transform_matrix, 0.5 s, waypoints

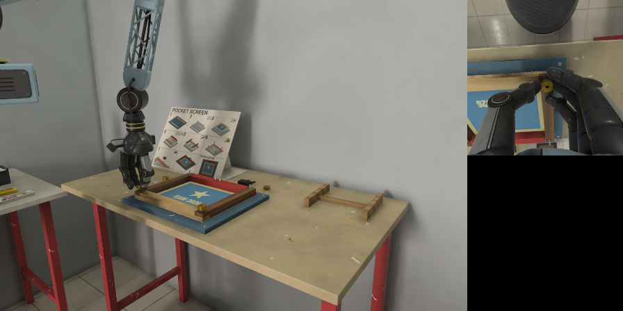R 433 149 73, 0 2 -100, -25 97 2, 21, tips 0 -19 175, 30 12 176, 0 25 179, -30 11 176. Camera 168 -948 433, 48 84 -25, 86 -50 -2
matrix: -0.967 -0.254 -0.001 0.433 -0.254 0.967 0.019 0.149 -0.004 0.019 -1.000 0.073; gripper: 0.021; thumb: 0.000 -0.019 0.175; index: 0.030 0.012 0.176; middle: 0.000 0.025 0.179; ring: -0.030 0.011 0.176

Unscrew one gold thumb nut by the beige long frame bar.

matrix: -0.967 -0.254 -0.001 0.432 -0.254 0.967 0.019 0.149 -0.004 0.019 -1.000 0.088; gripper: 0.005; thumb: 0.000 -0.015 0.173; middle: 0.000 0.020 0.178; ring: -0.030 0.012 0.176
